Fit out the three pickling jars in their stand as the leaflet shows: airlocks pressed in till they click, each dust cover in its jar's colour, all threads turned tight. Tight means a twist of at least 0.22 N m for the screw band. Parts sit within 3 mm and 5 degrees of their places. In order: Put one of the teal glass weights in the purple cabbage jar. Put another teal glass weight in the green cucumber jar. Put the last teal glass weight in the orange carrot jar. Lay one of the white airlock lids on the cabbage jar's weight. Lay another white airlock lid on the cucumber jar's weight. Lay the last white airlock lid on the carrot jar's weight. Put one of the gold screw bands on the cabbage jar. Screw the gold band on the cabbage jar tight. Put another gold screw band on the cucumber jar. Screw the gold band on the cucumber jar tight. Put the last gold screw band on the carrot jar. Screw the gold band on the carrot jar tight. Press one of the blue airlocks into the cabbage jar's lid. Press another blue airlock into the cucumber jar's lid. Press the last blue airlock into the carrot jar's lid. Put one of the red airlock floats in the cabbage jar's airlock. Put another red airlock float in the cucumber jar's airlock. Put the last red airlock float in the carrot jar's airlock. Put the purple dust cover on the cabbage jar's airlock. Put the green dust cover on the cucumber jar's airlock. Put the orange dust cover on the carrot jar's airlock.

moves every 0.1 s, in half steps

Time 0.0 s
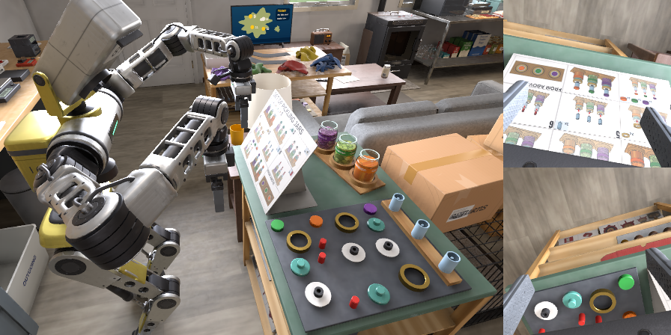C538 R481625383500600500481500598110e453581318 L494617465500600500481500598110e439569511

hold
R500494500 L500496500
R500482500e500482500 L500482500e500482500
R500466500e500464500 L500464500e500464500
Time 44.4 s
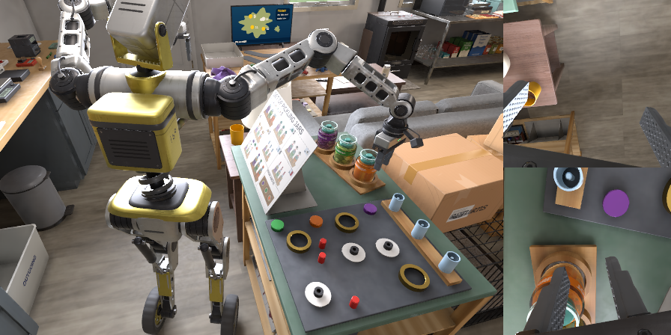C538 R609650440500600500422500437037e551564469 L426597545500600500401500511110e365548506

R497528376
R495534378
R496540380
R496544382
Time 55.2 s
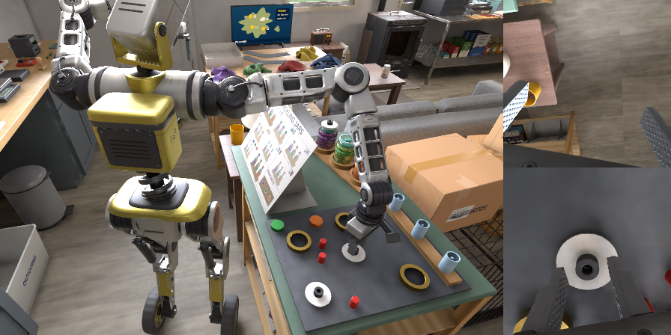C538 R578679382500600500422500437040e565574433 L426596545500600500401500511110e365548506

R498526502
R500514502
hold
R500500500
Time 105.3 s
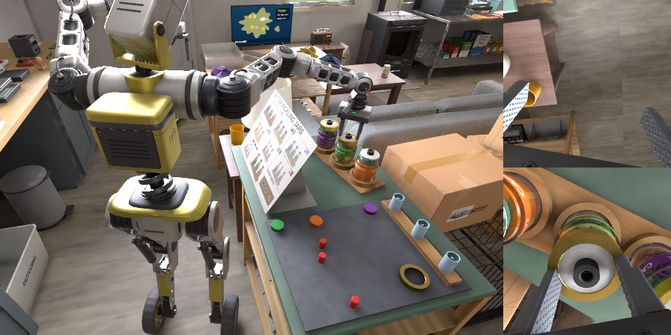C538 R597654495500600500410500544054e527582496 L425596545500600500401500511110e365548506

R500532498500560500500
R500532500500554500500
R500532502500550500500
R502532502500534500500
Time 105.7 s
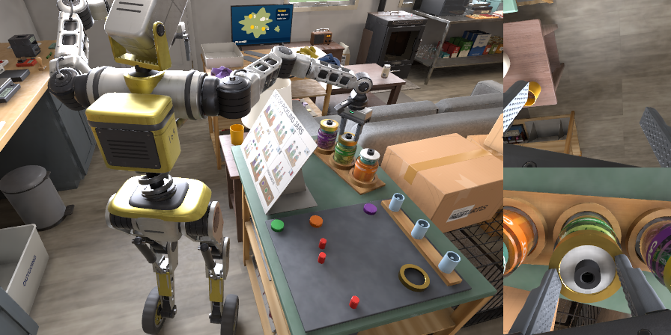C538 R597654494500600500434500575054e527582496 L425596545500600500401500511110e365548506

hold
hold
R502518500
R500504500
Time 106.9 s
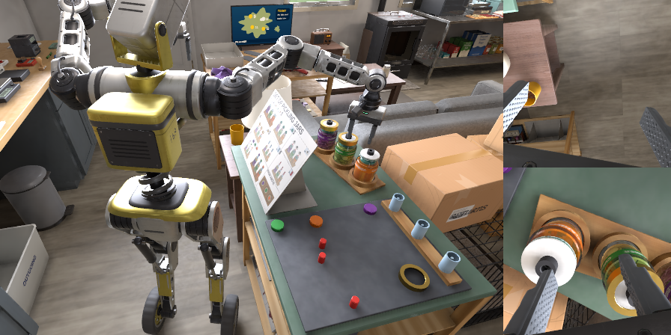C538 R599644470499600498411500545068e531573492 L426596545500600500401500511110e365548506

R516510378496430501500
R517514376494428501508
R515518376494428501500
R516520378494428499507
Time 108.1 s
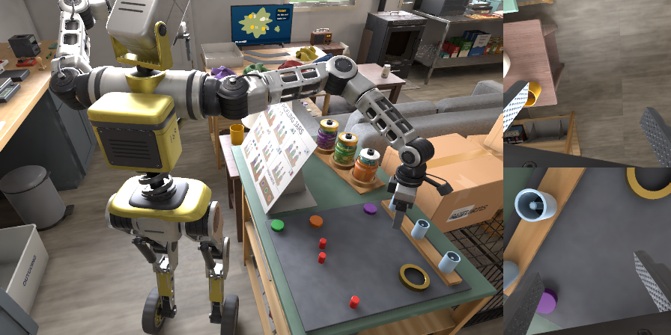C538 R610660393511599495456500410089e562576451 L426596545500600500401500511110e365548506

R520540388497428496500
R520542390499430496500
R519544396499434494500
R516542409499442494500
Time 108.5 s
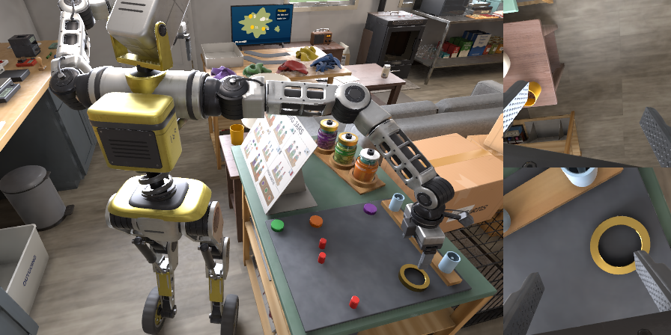C538 R614669370515599501504500400089e565584425 L426596545500600500401500511110e365548506

R513534434499464496500
R508524460500486498500
R505512483
hold
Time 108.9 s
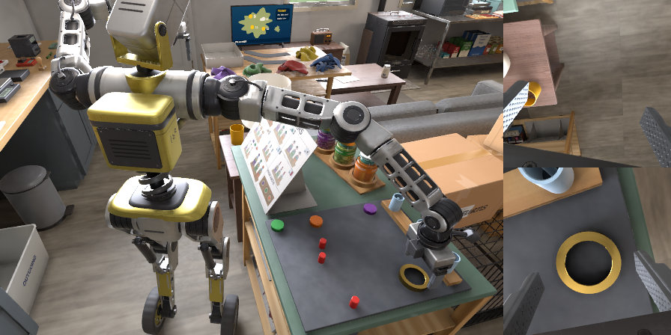C538 R615674363516599502515500401089e562590410 L426596545500600500401500511110e365548506

hold
hold
R500516500
R496532499
R496538499
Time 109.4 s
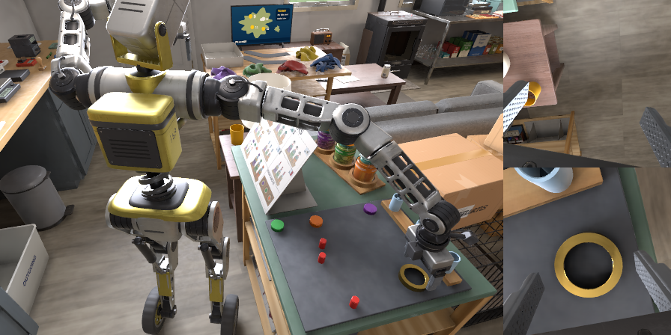C538 R615677363516599502515500401089e562591409 L426597545500600500401500511110e365548506

R498534500
R500532502
R502528502
R502516500
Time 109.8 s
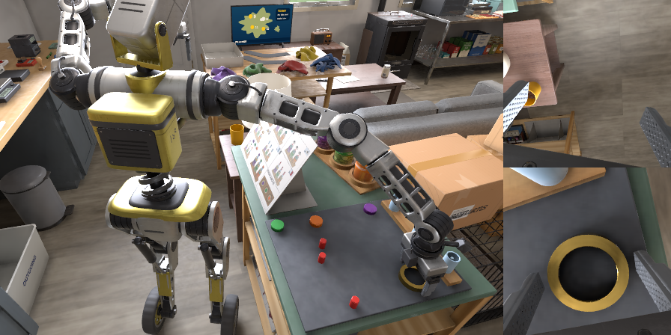C538 R615684363516599502515500401089e560595405 L426596545500600500401500511110e365548506

hold
R500500500
R500500500500500500460
R500500500500498500460
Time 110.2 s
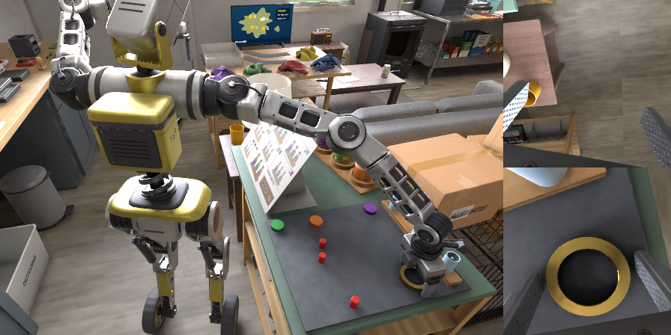C538 R615684363516599502515500401075e560596405 L426596545500600500401500511110e365548506

R500500500500500500460
R500500500500500500490
R500500500500500500490
R500500500500500500490
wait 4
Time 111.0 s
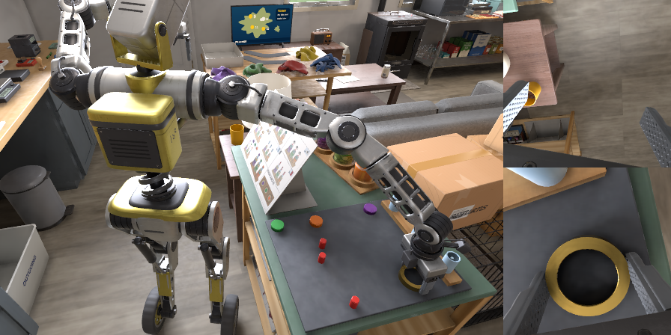C538 R615684363516599502515500401073e560596405 L426597545500600500401500511110e365548506

R500488500
R498476502
R499468516500498500500
R497464533500496500500
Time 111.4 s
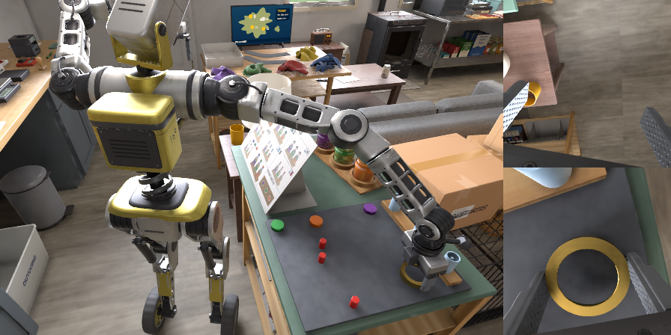C538 R615680364516599502516500401073e561592409 L426596545500600500401500511110e365548506

R494454562500490502500
R491444588500484502500
R491440604500482500500
R490442610500480500500
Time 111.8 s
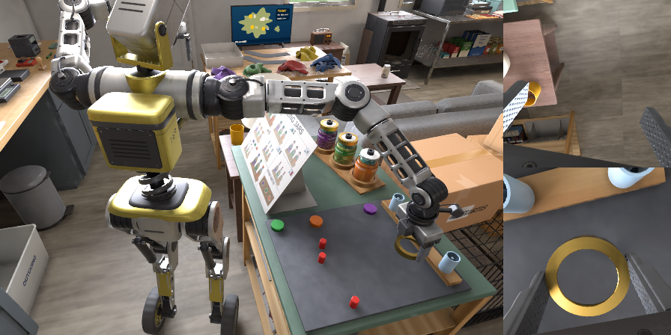C538 R613669381516599504525500403073e565582430 L426597545500600500401500511110e365548506

R490444612500478502500
R491446614500478502500
R491448616500480500500
R492450618500480502500
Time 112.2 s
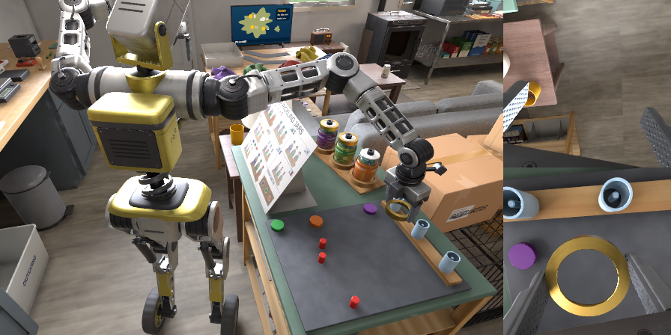C538 R611657405515599506540499408073e561572452 L426596545500600500401500511110e365548506

R492454618500480502500e458468586
R494458618500480500500e455474581
R494462622502480500500
R495464624502480502500
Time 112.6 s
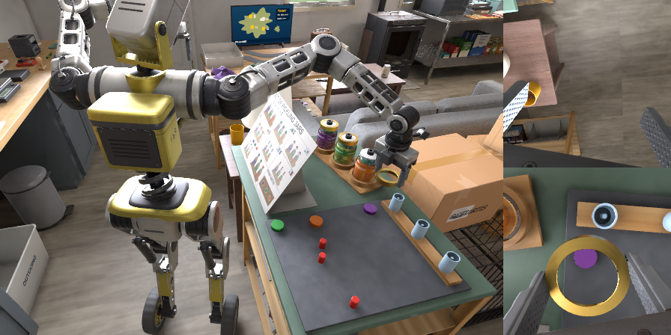C538 R610648431514599508553499415073e552566470 L426596545500600500401500511110e365548506

R497470623500480502500
R499478623500478500500
R499488616500480500500
R501500606500484500500
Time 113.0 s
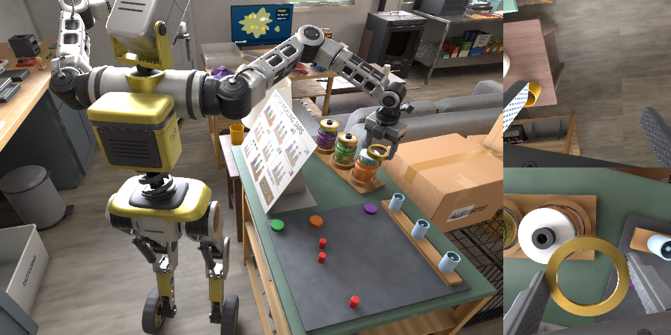C538 R610643457512599510565499424073e542563481 L426597545500600500401500511110e365548506

R504510577500490500500
R503518546500494500500
R502512520502498500500
hold
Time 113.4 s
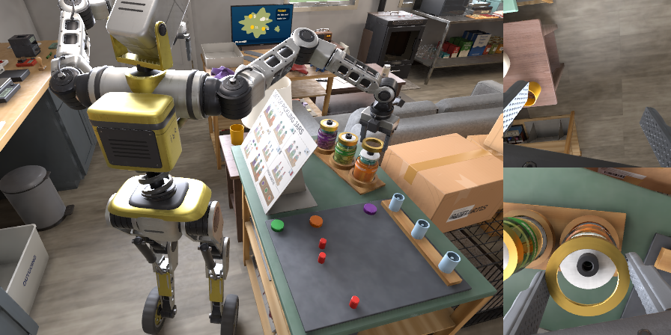C538 R610646468512599510569499428073e540566484 L426597545500600500401500511110e365548506

R500500500
hold
R500502500
R500510498
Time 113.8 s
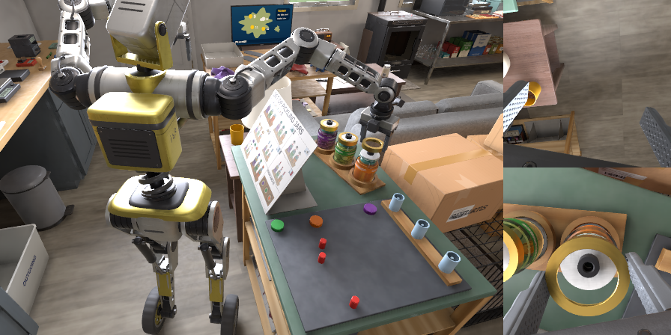C538 R610646469512599511569500428073e540566484 L426597545500600500401500511110e365548506

R500520498
R500518500
R500512502
R500516500
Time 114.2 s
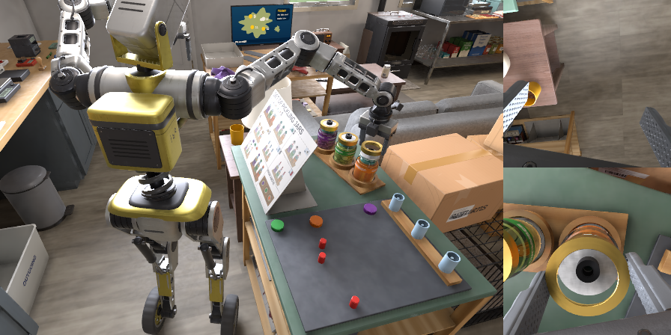C538 R610649468512599511569500428073e541567484 L426597545500600500401500511110e365548506

R500524500
R500528500
R500524500
R500514500
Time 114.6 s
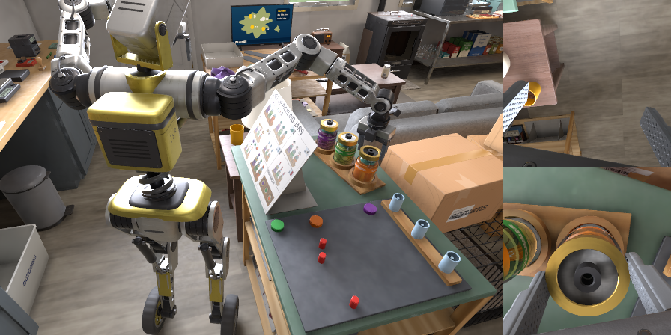C538 R610655468512599511569500428073e542570484 L426597545500600500401500511110e365548507

hold
R500504498
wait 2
R500502500
R500502500500500500517
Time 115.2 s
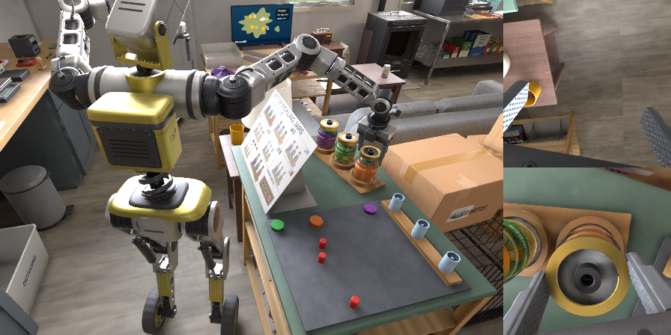C538 R610655468512599511569500428076e542570483 L426597545500600500401500511110e365548507

hold
hold
hold
R500498500498500500500
R500498498493500507500
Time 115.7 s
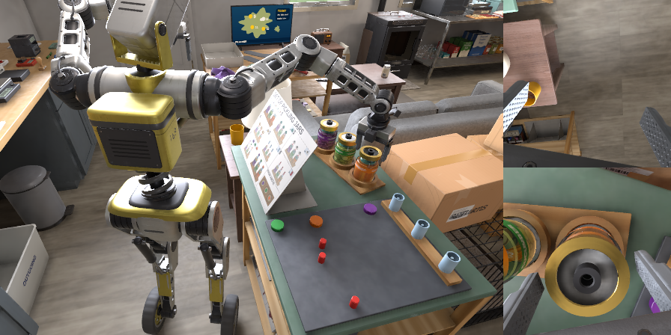C538 R610655468512599510569499428090e542571484 L426596545500600500401500511110e365548506

R500498498488500513500
R500498498485500515500
R498496498487498515500
R498498498491482508500
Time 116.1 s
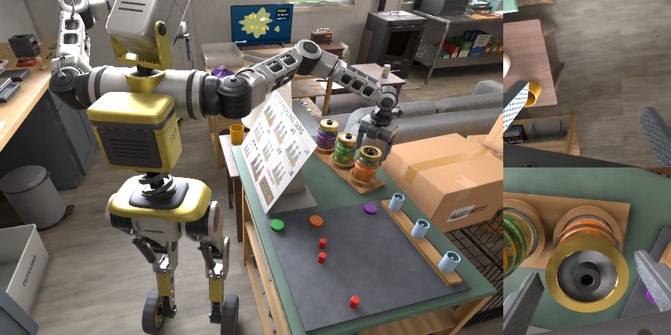C538 R610655468503600502569500428090e543575483 L426596545500600500401500511110e365548506

R500500500496464503500
R500502502500444500500
R500502502500428500500
R500502500500414500500
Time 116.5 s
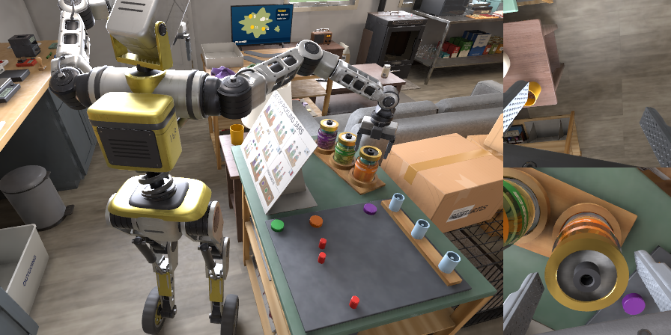C538 R610655468500600500592500460090e544574482 L426597545500600500401500511110e365548506

R500500500500406500500
R500500500500404500500
R500502500500402500500
R500502498500402500500
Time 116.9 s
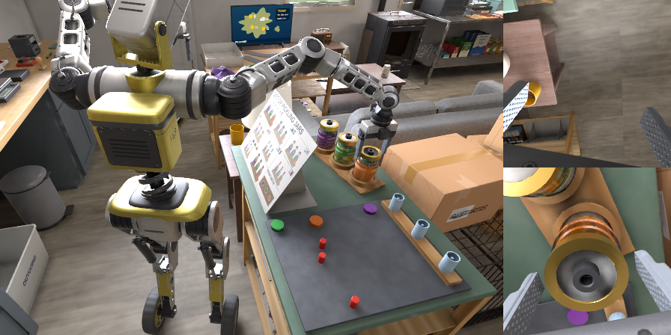C538 R610655468500600500596500529090e545571480 L426597545500600500401500511110e365548507

R500502500500406500500
R500502500500420500500
R500502500498438500500
R500500500498466500500
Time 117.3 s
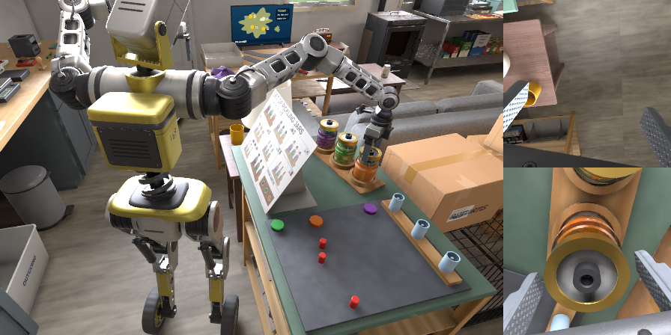C538 R610655468500600500563500578090e546569479 L426597545500600500401500511110e365548507

R500500502500488500500
R500500500
R500500500500502500460
R500500498500502500460
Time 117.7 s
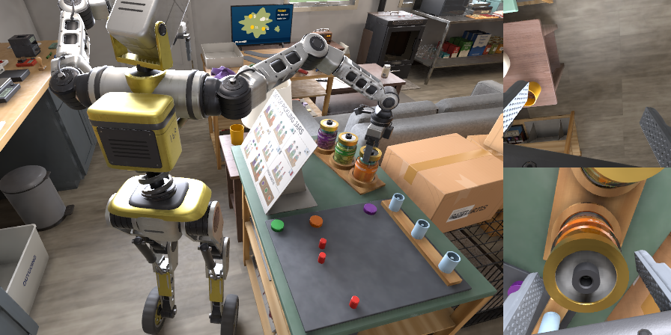C538 R610655468500600500559500581088e546568478 L426597545500600500401500511110e365548506

R500500500500500500460
R500500500500500500490
R500500500500500500490
R500500500500500500490
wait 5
R500502500
hold
hold
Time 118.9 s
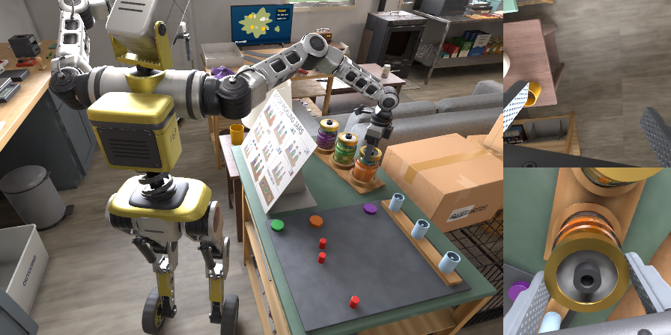C538 R610655468500600500559500581073e546568478 L426596545500600500401500511110e365548506

R500502500500518500500
R500504500500538500500
R500504500500558500500
R500504502500574500500
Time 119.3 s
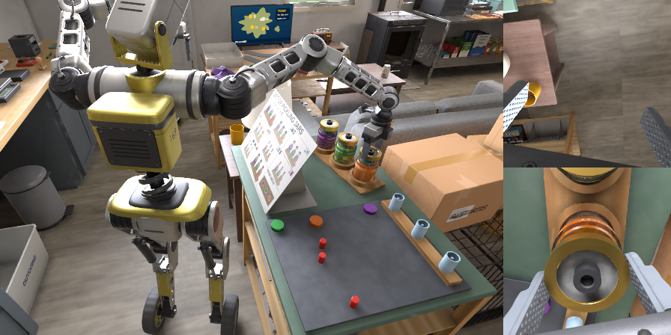C538 R610655468500600500581500558073e546570479 L425597545500600500401500511110e365548507

R500504502500592500500
R500504502500604500500
R502504500500610500500
R502504500502610500500
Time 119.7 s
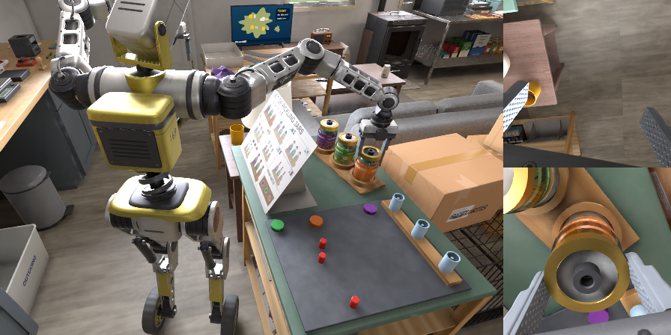C538 R610656468500600500600500496073e545573481 L425597545500600500401500511110e365548507

R502504502500612500500
R500504502500612500500
R500504500500612498500
R502504500500612498500
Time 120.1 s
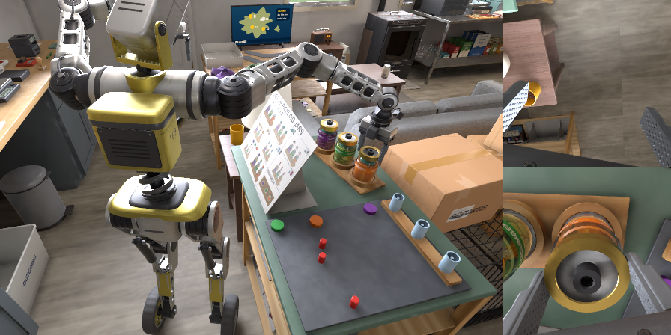C538 R610656468500600500566500425073e544576483 L425596545500600500401500511110e365548506

R502504500500612500500
R502504500500612500500
R502504500500610500500
R502504500500610500500
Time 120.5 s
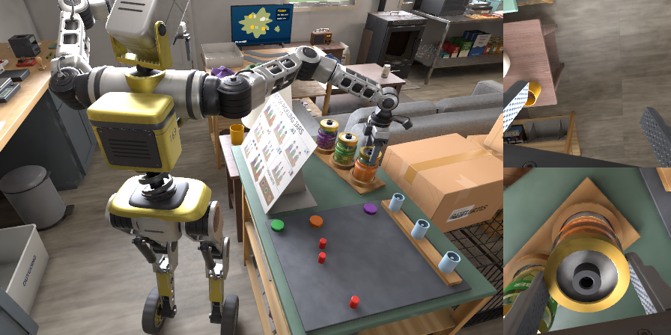C538 R610656468500600500480500402073e543579483 L425597545500600500401500511110e365548506

R502504500500612500500
R502504500500612498500
R502504500500612498500
R502504500500612500500
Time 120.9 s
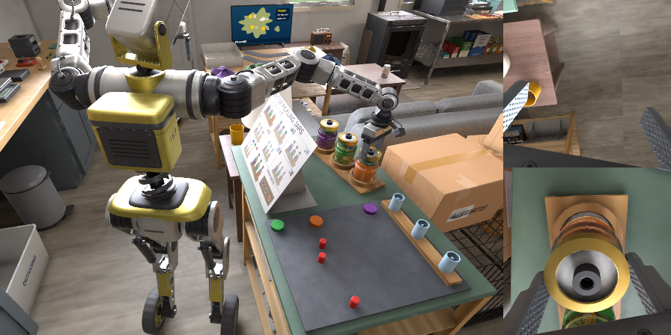C538 R610656468500600500415500448073e543581484 L425597545500600500401500511110e365548506

R502504500500612500500
R502504500500612500500
R502504500500612500500
R502504500500612500500
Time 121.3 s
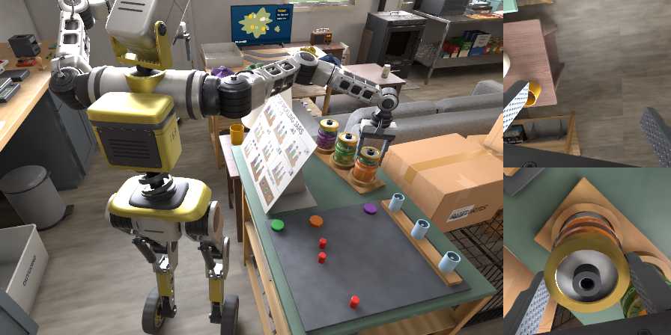C538 R610656468500600500404500526073e542583484 L425597545500600500401500511110e365548506

R500504500500612500500
R500504500500612498500
R500504500500612500500
R502504500500608500500
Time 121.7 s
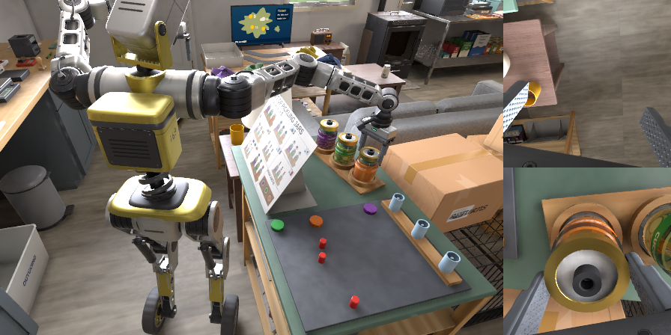C538 R610657468500600500453500588073e542584485 L426597545500600500401500511110e365548506

R500504500500590500500
R500504500500566498500
R500504500500536500500
hold
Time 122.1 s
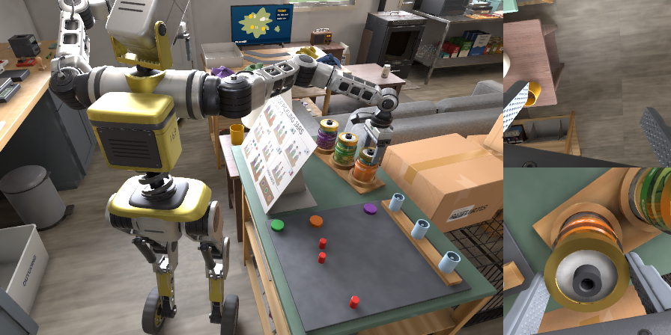C538 R610657468500600500491500600073e542585485 L425597545500600500401500511110e365548506

hold
R500502500500500500513
R500498500
R500490500
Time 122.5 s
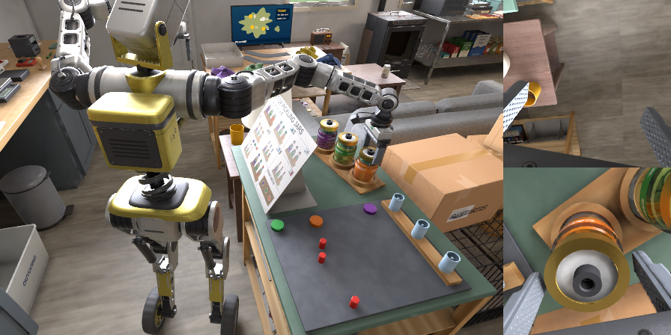C538 R610656468500600500492500600086e542585485 L426597545500600500401500511110e365548507

R500480500
R500478500
R500484500500496500468
R500492500500474500500
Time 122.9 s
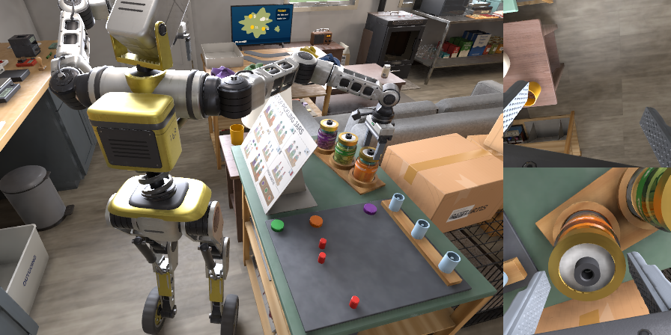C538 R610653468500600500488500599061e542583485 L426596545500600500401500511110e365548506

R500498500500446500500
R500500500500422500500
R500500500500410500500
R500500500500404500500
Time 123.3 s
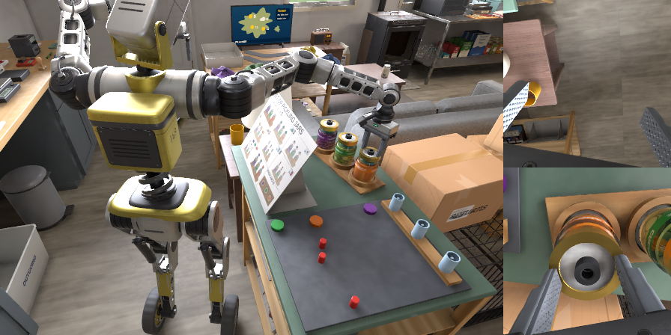C538 R610652468500600500435500576054e542582485 L426596545500600500401500511110e365548506

R500500500500402500500
R502500500500402500500
R502500500500402498500
R500500500500402498500
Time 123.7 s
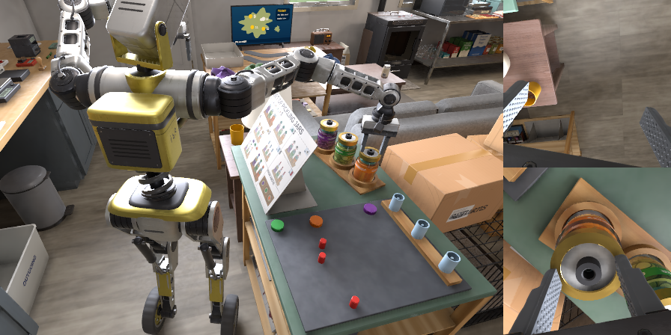C538 R610652468500600500401500514054e542580485 L426596545500600500401500511110e365548506

R498500502498402500500
R500500500498402500500
R500500500500402500500
R500500500500402500500
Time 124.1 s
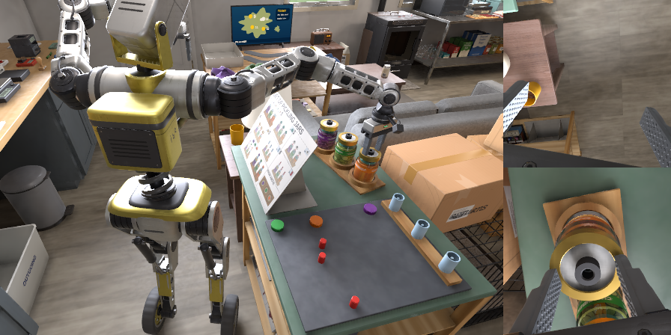C538 R610652468500600500417500445054e542579484 L426596545500600500401500511110e365548507

R500500500500402500500
R500500500500402500500
R500500500500402500500
R500500500500402500500
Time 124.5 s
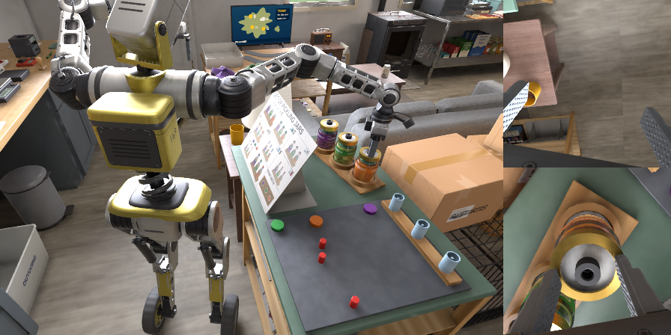C538 R610652468500600500474500403054e543577484 L426597545500600500401500511110e365548506

R500502500500408500500
R500506500500442500500
R500510500
R500518500
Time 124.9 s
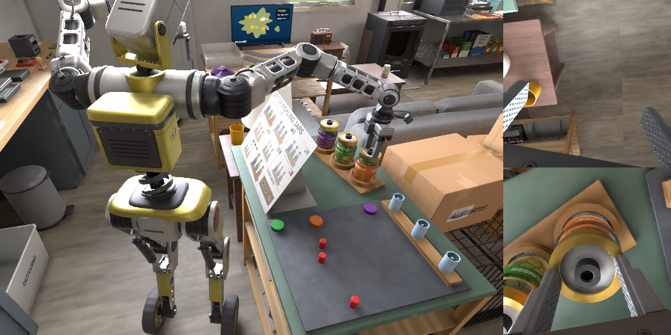C538 R610653468500600500509500400054e543576483 L425596545500600500401500511110e365548506

R500528500500504500500
R500532500500524500500
R500532500500548502500
R500532500500576502500
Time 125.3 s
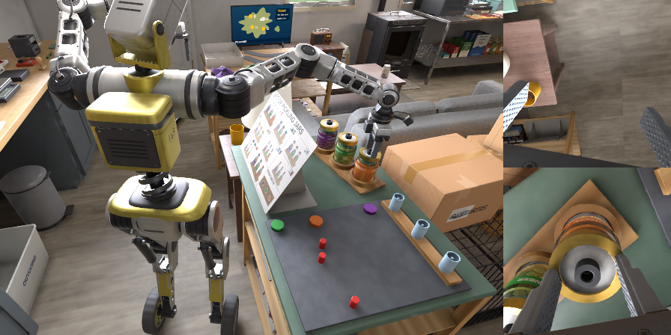C538 R610653468501600500493500400054e543577483 L425597545500600500401500511110e365548507

R500532500500596502500
R500532500500606502500
R500532500500608502500
R500532500500608502500
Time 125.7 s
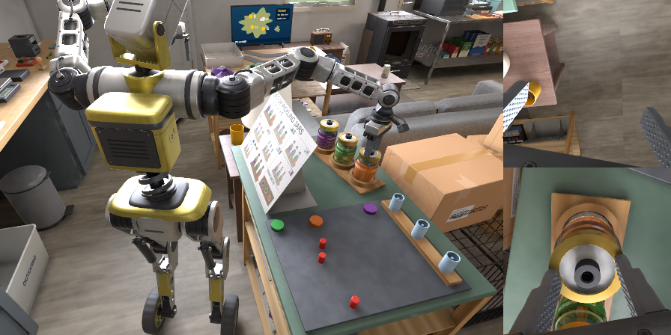C538 R610653468501600500429500430054e543579484 L425597545500600500401500511110e365548507

R500532500502606502500
R500532500502606500500
R500532502500608500500
R500532502500608500500
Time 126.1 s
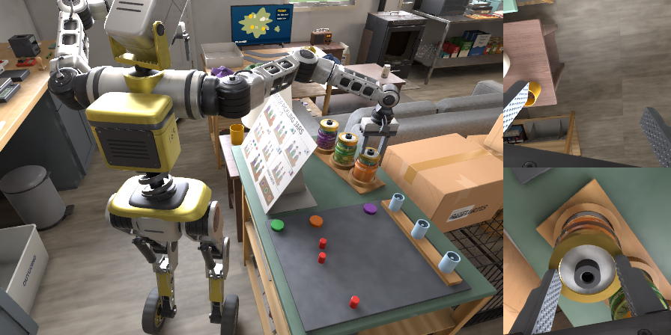C538 R610653468500600500400500499054e543581484 L425597545500600500401500511110e365548507

R500532502500606500500
R502532502500596500500
R502532502500582500500
R502530502500568500500
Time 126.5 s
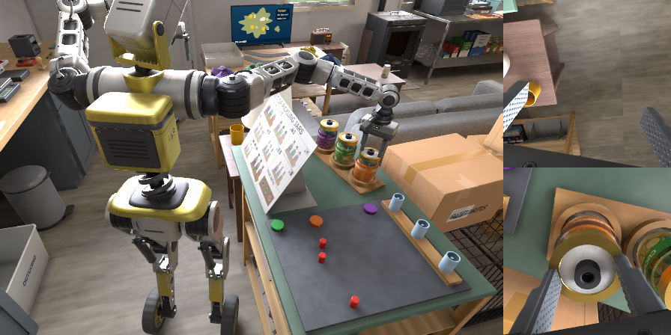C538 R610654468500600500426500567054e543582484 L425596545501600500401500511110e365548507

R502530502500560500500
R502530502500556500500
R502532502500550500500
R502532502500532500500
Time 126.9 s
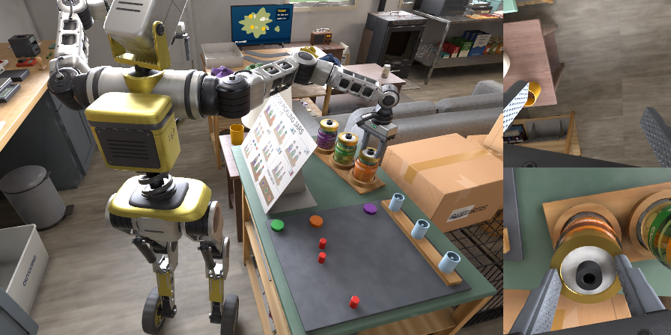C538 R610654468500600500452500588054e542583485 L425596545501600500401501511110e365548507

R505532503500516500500
hold
hold
R502518502
